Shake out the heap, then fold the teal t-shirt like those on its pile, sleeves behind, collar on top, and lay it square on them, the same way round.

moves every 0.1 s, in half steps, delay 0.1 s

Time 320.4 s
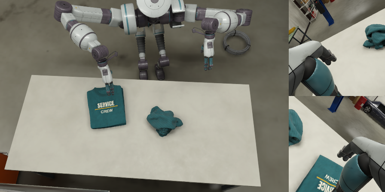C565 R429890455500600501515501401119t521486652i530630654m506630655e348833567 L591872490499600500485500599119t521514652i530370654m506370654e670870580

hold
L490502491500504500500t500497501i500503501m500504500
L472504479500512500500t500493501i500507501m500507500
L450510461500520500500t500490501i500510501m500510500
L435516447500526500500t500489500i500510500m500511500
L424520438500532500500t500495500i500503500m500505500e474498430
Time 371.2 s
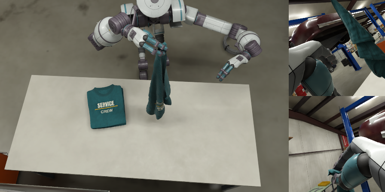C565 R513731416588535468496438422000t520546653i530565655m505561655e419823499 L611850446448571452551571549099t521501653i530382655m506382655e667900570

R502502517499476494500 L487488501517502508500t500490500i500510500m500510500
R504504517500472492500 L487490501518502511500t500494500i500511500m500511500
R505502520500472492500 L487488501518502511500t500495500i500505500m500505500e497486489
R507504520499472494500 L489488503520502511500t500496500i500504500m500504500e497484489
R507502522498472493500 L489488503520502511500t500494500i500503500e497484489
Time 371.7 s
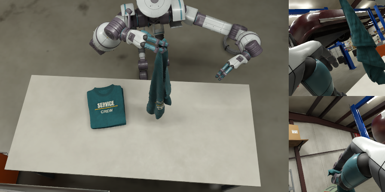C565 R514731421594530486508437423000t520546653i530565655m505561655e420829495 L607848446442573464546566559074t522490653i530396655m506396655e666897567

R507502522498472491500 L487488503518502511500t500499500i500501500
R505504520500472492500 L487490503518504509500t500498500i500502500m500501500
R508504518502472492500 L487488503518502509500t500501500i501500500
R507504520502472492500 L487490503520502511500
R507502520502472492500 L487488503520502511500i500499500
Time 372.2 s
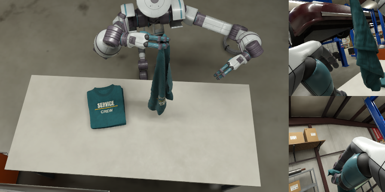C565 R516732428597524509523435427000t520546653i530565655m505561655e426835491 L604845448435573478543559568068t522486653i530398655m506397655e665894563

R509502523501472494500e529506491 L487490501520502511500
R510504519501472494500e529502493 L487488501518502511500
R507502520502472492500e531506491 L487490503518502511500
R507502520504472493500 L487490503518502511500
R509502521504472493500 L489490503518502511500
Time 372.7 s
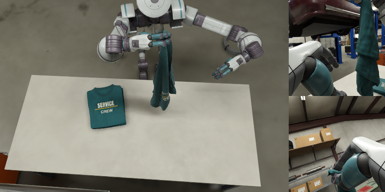C565 R518732434593517532536435433000t520546653i530565655m505561655e433838488 L600842449428569491539551577069t522487653i530398655m506397655e663891559

R511504521504472493500 L489490503518504509500
R509504521503472495500 L487490503520504509500
R509504521503472495500 L485490503520502511500
R509502521503472495500 L487490503518502511500
R511502523505472495500 L487490503518502511500
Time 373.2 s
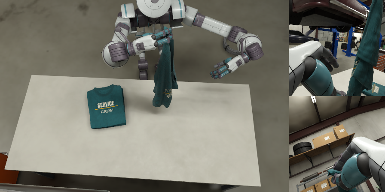C565 R519733440583511554547434441000t520546653i530565655m505561655e442839486 L597839450422562505537540584069t522487653i530398655m506397655e661890555

R511500523505472495500 L487490503518502511500e496490491
R511502521506472493500 L487490503520502511500e497492495
R511502523504472493500 L487490503518502511500e496492491
R511504523503472495500 L485492503518502511500e496494491
R511504523505472495500 L485492503518502509500
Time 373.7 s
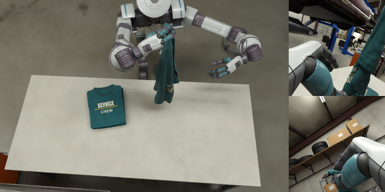C565 R521733446570505572556434450000t520546653i530564655m505561655e452839486 L593836451417554515536530589069t522487653i530398655m506397655e660888553

R511504523507472496500 L487490503520502511500
R511502523507472498500 L487490503520502511500
R513502522507472498500 L487492503520502511500
R513502524507472498500 L486492505518502511500
R513504524507472498500 L486492505518502511500
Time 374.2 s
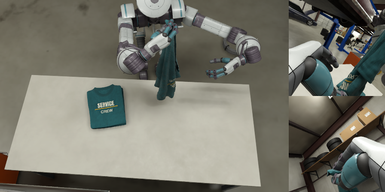C565 R523733453548498587565434462000t520546653i530564655m505561655e461839486 L589833453413541526535516592069t522487653i530398655m506397655e659888551

R511502523505472497500 L486492505518502511500
R512502526505472497500 L485490504520504509500
R512502526507474496500 L487490503518504509500
R509502521507478498500 L489492503515502508500
R505502512504484499500 L491496502511500507500
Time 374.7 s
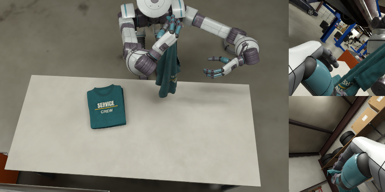C565 R525734460526492596571434475000t520546653i530564655m505561655e470841487 L586830454411529535537503593069t522487653i530398655m506397655e658888549

hold
R501500504500496500500
hold
R500500500
hold
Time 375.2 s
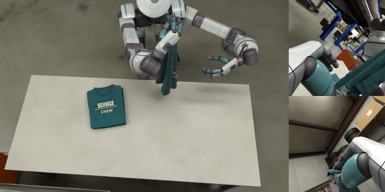C565 R525734462519490598572434479000t520546653i530564655m505561655e473841487 L584830455410524536537500593069t522487653i530398655m506397655e658888549

hold
hold
L500500500
hold
hold
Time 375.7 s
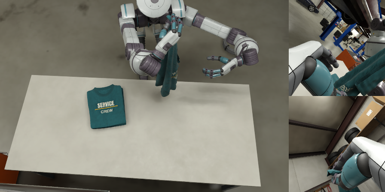C565 R525734461519490598572434479000t520546653i530564655m505561655e473841487 L585830454410524536537500593069t522487653i530398655m506397655e658888549

hold
hold
hold
hold
hold
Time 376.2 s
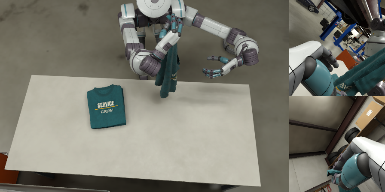C565 R525734461519490598572434479000t520546653i530564655m505561655e473841487 L585830454410524536537500593069t522487653i530398655m506397655e658888549

hold
hold
hold
hold
hold
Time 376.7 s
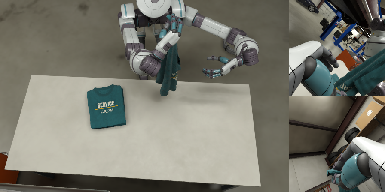C565 R525734461519490598572434479000t520546653i530564655m505561655e473841487 L585830454410524536537500593069t522487653i530398655m506397655e658888549

hold
hold
hold
hold
hold
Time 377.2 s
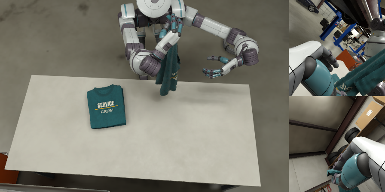C565 R525734461519490598572434479000t520546653i530564655m505561655e473841487 L585830454410524536537500593069t522487653i530398655m506397655e658888549

hold
hold
hold
hold
hold
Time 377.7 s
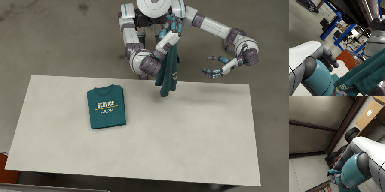C565 R525734461519490598572434479000t520546653i530564655m505561655e473841487 L585830454410524536537500593069t522487653i530398655m506397655e658888549

hold
hold
hold
hold
hold
hold
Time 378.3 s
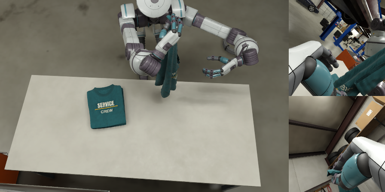C565 R525734461519490598572434479000t520546653i530564655m505561655e473841487 L585830454410524536537500593069t522487653i530398655m506397655e658888549

hold
hold
hold
hold
hold
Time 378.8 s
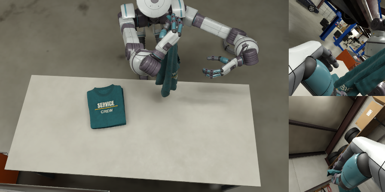C565 R525734461519490598572434479000t520546653i530564655m505561655e473841487 L585830454410524536537500593069t522487653i530398655m506397655e658888549

hold
hold
hold
hold
hold
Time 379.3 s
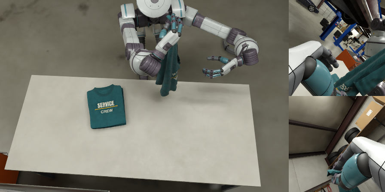C565 R525734461519490598572434479000t520546653i530564655m505561655e473841487 L585830454410524536537500593069t522487653i530398655m506397655e658888549

hold
hold
hold
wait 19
L486498497502508500500t500498500i500501500m500501500
L469496492501514502500t500495500i500505500m500505500e479494466
